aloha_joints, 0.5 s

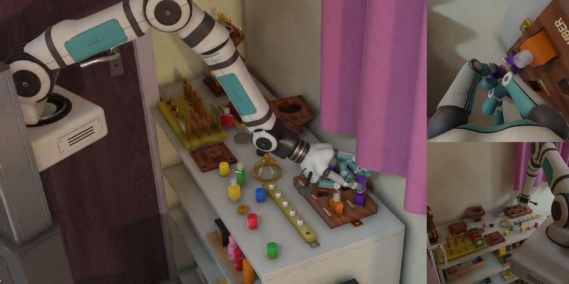R joints 45 62 94 23 -36 -120, 545 -562 86, 43 -75 -51, 74 61 -28, 20, tips 0 -12 145, -21 7 88, -10 -14 112, -16 20 151, -39 -13 146. Torso joints 766. Base. Camera -594 -1286 1115, 57 61 -55, 69 -72 -8
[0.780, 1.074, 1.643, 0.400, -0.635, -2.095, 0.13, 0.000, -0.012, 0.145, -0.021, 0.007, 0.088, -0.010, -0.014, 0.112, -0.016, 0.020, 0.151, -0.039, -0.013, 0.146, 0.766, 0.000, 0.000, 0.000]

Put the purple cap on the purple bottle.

[0.620, 1.189, 1.435, 1.173, -0.836, -2.442, 0.04, 0.000, -0.006, 0.142, -0.020, 0.007, 0.093, -0.012, -0.016, 0.105, -0.010, 0.012, 0.147, -0.039, -0.013, 0.146, 0.766, 0.000, 0.000, 0.000]
